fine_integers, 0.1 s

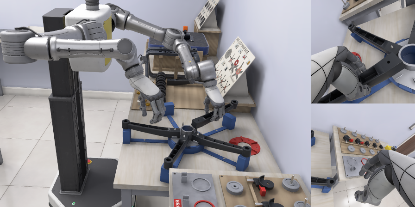R 362 -580 1093, 0 0 -100, 77 -64 0, 39, tips 14 23 134, 25 78 135, 7 79 136, -11 79 131. L 641 -215 895, -6 17 -98, -57 81 18, 28, tips 15 -28 134, 24 -71 135, 6 -72 135, -11 -71 131. Base. Camera 380 -1512 1620, 0 89 -46, 100 2 4
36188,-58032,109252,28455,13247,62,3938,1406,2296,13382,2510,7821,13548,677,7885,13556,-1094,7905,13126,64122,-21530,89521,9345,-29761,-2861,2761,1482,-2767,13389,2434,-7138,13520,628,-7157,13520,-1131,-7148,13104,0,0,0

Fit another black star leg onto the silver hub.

36183,-58011,109267,28450,13246,59,3946,1408,2255,13377,2513,7851,13547,673,7826,13553,-1092,7908,13123,64105,-21410,89394,9363,-29811,-2619,1266,1482,-6666,11789,2253,-4862,12722,562,-5887,13026,-1116,-6611,12947,6,0,0
